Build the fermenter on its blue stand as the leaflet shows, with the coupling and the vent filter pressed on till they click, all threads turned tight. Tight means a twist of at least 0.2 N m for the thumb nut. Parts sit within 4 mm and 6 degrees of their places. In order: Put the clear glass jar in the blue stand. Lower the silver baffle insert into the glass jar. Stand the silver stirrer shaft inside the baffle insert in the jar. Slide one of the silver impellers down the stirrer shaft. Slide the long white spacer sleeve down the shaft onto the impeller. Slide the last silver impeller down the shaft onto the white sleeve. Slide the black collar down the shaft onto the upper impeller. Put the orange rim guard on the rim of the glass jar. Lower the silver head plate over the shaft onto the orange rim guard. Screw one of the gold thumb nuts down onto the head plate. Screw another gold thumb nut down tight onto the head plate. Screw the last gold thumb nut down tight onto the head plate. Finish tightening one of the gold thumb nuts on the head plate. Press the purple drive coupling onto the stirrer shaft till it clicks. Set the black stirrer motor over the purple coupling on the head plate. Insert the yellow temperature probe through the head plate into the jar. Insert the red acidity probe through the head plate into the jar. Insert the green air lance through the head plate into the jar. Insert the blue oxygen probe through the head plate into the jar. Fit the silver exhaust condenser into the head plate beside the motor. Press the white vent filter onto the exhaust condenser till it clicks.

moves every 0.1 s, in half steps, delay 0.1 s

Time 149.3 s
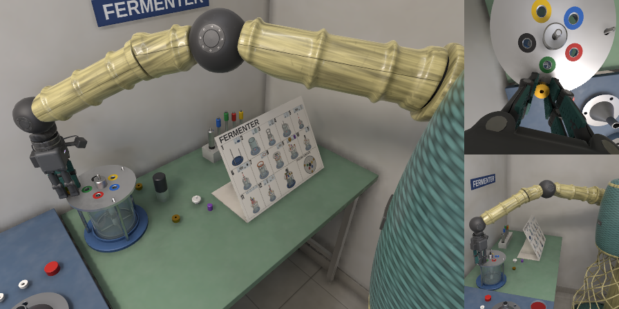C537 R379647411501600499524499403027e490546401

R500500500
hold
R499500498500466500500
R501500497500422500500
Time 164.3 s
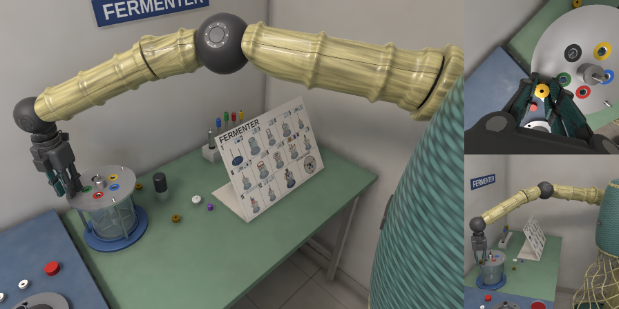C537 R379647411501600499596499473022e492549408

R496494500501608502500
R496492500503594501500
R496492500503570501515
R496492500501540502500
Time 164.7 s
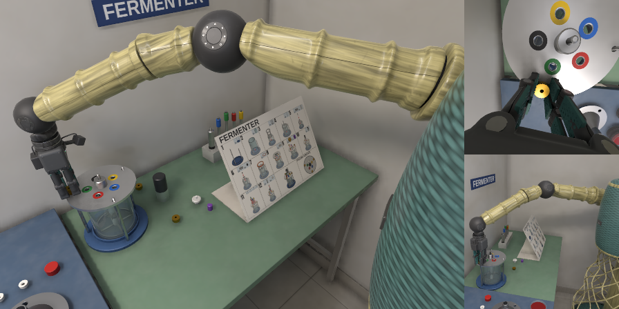C537 R379647411501600499543499410022e491547404

R497494499501516502500
hold
hold
R500500500500474500500
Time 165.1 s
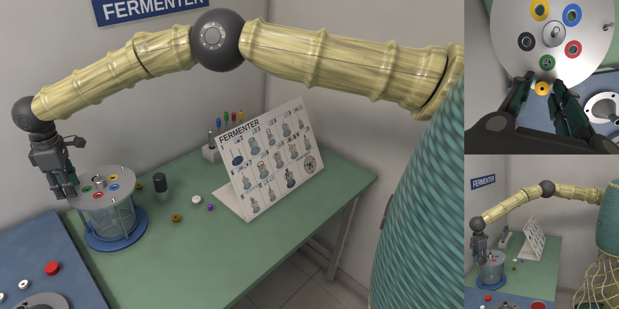C537 R379646411500600500525499403037e491546403

R502500499500438500500
R502500499499416498500
R500500500499410498500
R500500500500410500500e505510518
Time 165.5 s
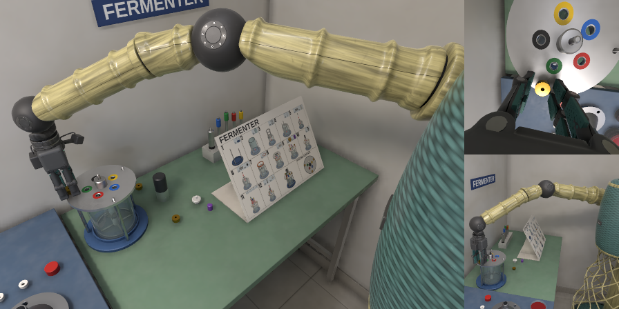C537 R379646411501600499559499419037e491546404

R500500500500412500500
R502500499500422500500
R502500499500436500500
R500498500500460500500
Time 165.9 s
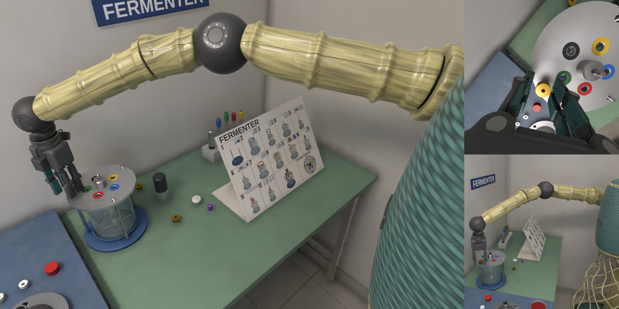C537 R379646411501600500596499471037e492548407

R499498498500484500500
hold
R500500500500500500481
R500500500
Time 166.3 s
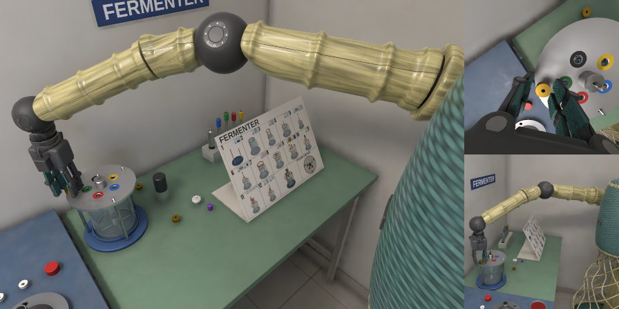C537 R379646411501600500599499489037e492548408

hold
hold
hold
hold
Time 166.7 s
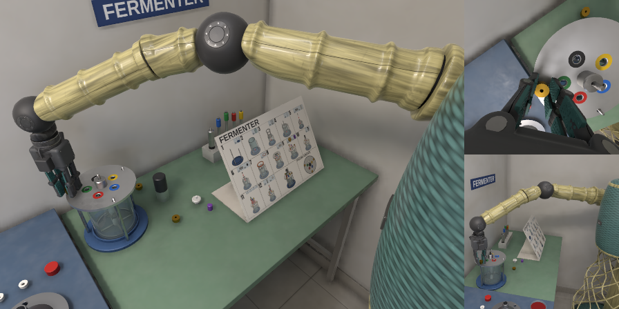C537 R379646411501600500599499489022e492549408

R496498500500534500500
R496498500501568502500
R496498500501582502500e496494491
R496498500501580502500
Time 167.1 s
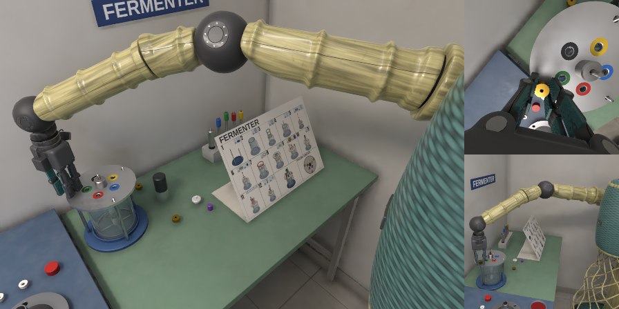C537 R379646411501600499591499458022e492548407

R496498500501572502500
R495498498501558502500
R495498498501534502500
hold
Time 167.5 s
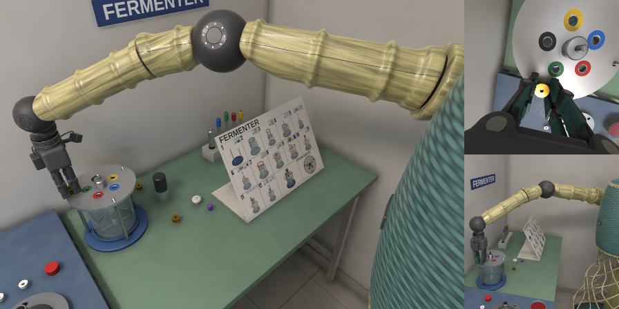C537 R379646411501600499562498422022e491547405

hold
R500500500500500500500
hold
hold
